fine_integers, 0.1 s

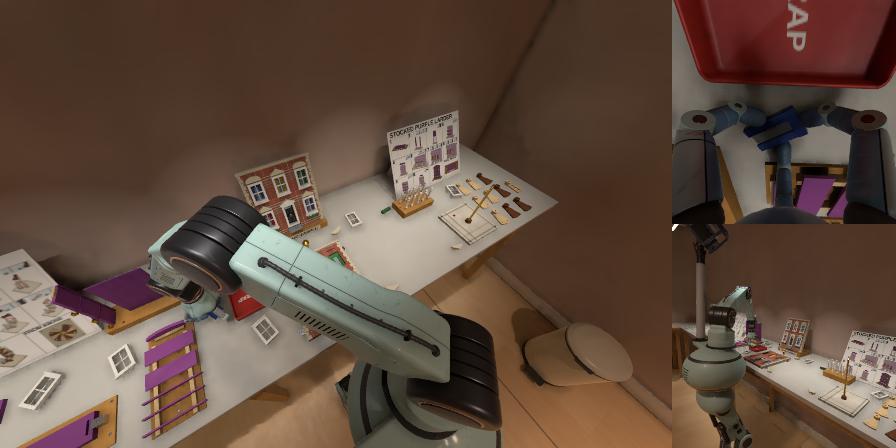R 434 399 -1, 0 1 -100, -90 44 0, 40, tips 0 -30 132, 24 13 132, -24 14 132. Base. Camera 35 173 745, 55 -31 -78, -49 -87 0
43389,39898,-87,-16520,26628,74,4047,0,-3002,13231,2365,1295,13193,-2400,1387,13230,0,0,0

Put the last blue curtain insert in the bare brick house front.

43340,39810,1413,-16287,26771,73,2555,0,-2662,13092,1954,1082,13031,-1909,1029,13061,-1,-1,0
